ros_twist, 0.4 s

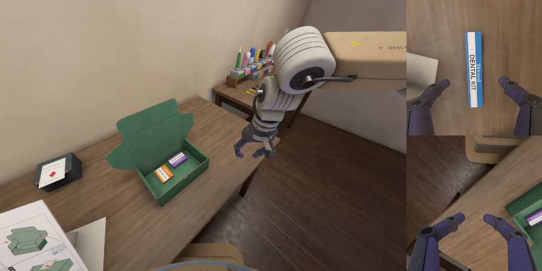R 390 -151 192, 10 0 -99, 0 100 0, 31, tips 0 -24 146, 0 23 147. L 168 766 74, -7 12 -99, 75 66 2, 84, tips 0 51 146, 0 -50 147. Base. Head 0 44. Camera 105 3 558, 72 0 -70, 0 -100 0

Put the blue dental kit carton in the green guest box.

right_twist: {linear: {x: 0.001, y: 0.000, z: 0.000}, angular: {x: 0.00, y: 0.00, z: 0.00}}
right_gripper: {position: 0.031}
right_thumb: {thumb_x: 0.000, thumb_y: 0.000, thumb_z: 0.000}
right_index: {index_x: 0.000, index_y: 0.000, index_z: 0.000}
left_twist: {linear: {x: 0.003, y: 0.008, z: -0.103}, angular: {x: -0.03, y: 0.04, z: -0.02}}
left_gripper: {position: 0.057}
left_thumb: {thumb_x: 0.000, thumb_y: -0.034, thumb_z: 0.000}
left_index: {index_x: 0.000, index_y: 0.040, index_z: 0.000}
cmd_vel: {linear: {x: 0.000, y: 0.000}, angular: {z: 0.000}}
head: {pan: 0.00, tilt: 0.00}
